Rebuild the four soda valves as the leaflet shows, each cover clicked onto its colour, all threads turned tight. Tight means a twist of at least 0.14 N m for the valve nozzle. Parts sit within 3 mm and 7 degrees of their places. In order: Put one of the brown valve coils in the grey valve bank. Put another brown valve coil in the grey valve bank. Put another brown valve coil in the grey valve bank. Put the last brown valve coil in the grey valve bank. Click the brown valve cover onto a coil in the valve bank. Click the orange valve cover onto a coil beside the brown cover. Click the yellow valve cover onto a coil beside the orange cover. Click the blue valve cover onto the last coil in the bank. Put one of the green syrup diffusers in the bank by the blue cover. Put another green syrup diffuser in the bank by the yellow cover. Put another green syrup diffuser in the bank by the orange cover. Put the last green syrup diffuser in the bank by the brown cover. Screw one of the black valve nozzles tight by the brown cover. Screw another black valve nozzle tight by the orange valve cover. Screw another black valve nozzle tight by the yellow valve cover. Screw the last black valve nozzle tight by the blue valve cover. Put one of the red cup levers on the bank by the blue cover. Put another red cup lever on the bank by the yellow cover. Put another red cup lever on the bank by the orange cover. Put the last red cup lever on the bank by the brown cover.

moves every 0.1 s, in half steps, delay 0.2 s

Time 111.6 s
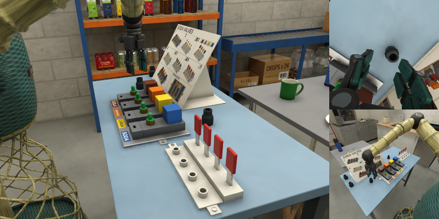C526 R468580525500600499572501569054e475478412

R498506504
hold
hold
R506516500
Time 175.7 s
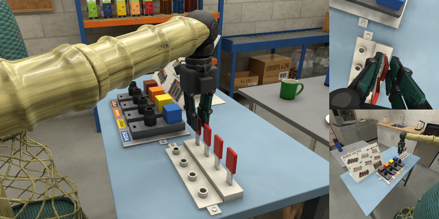C526 R519581396500600500595500530007e438532309

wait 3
R498476502e504500504
R494452502e500494500
R472436500e489488493
R446434500
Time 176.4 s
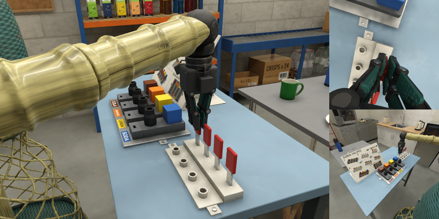C526 R519578396500600500595500530007e438531309

R425442512
R414456525
R409472540
R410484548
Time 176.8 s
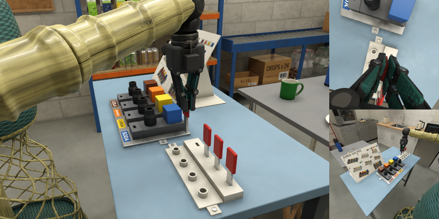C526 R509567397501600500595499530007e433529306

R410496554e500502500
R414508555
R420522555
R430530552
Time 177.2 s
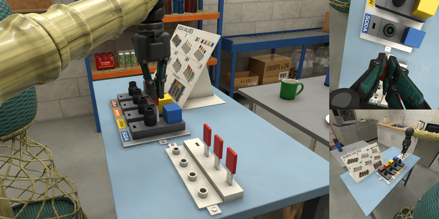C526 R487563408501600500595499531007e431528305

R453534538
R474532522
R489520511
hold
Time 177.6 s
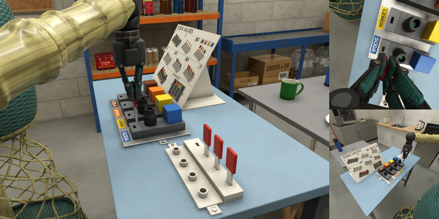C526 R475568416501600500595499530007e433528306

hold
hold
R498508502
R498514504
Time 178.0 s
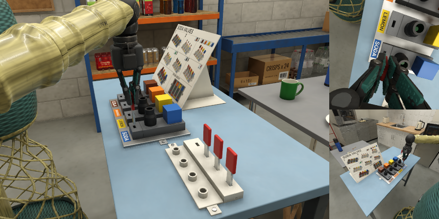C526 R474571418500600500595500530007e433528306

R500516504
R500514502
R500518500
R498522500
